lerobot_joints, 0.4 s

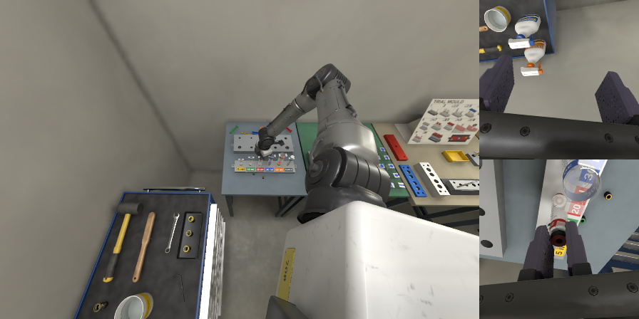R joints 16 85 -78 98 68 -31 -19, 218 -568 130, 0 0 -100, -68 73 0, 17. L joints 16 107 6 113 114 -103 25, 338 487 673, 0 0 -100, 0 100 0, 94. Torso joints 647. Base. Head -71 60. Camera 182 -63 920, 16 -48 -86, -95 -32 0
{"right_j1.pos": 15.9, "right_j2.pos": 85.5, "right_j3.pos": -77.5, "right_j4.pos": 97.5, "right_j5.pos": 68.2, "right_j6.pos": -30.6, "right_j7.pos": -19.4, "right_grip.pos": 18, "left_j1.pos": 15.5, "left_j2.pos": 106.8, "left_j3.pos": 6.2, "left_j4.pos": 113.2, "left_j5.pos": 114.2, "left_j6.pos": -103.1, "left_j7.pos": 24.7, "left_grip.pos": 100, "t1.pos": 646.7, "forward.pos": 0.0, "left.pos": 0.0, "turn_left.pos": 0.0, "pan.pos": -71.1, "tilt.pos": 59.6}

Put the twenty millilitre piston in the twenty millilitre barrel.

{"right_j1.pos": 15.9, "right_j2.pos": 85.6, "right_j3.pos": -77.5, "right_j4.pos": 97.6, "right_j5.pos": 68.1, "right_j6.pos": -30.5, "right_j7.pos": -19.3, "right_grip.pos": 29, "left_j1.pos": 15.5, "left_j2.pos": 106.8, "left_j3.pos": 6.2, "left_j4.pos": 113.2, "left_j5.pos": 114.2, "left_j6.pos": -103.1, "left_j7.pos": 24.7, "left_grip.pos": 100, "t1.pos": 646.7, "forward.pos": 0.0, "left.pos": 0.0, "turn_left.pos": 0.0, "pan.pos": -71.0, "tilt.pos": 59.6}
